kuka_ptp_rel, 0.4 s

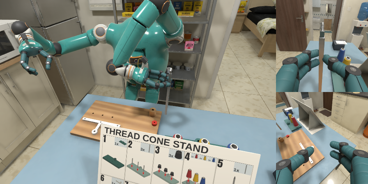R joints 56 69 3 100 102 -76 69, 556 -264 1127, 48 69 -53, 82 -57 0, 34, tips 0 -26 146, 12 25 147, -12 25 147. L joints 148 25 -140 100 -69 108 70, 442 260 1067, -5 97 -22, 100 5 0, 4, tips 0 9 144, 12 -12 146, -12 -12 146. Torso joints 437. Base. Camera 962 313 1409, -75 -27 -60, -30 95 -4

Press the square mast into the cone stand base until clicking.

R: PTP_REL {A1 0.90, A2 0.55, A3 0.34, A4 0.16, A5 0.31, A6 -0.29, A7 0.49}
L: PTP_REL {A1 -2.73, A2 8.83, A3 -6.02, A4 -4.06, A5 -10.53, A6 -2.79, A7 -7.30}
L: GRIP(0.0)
SET_torso({t1 -4.0})
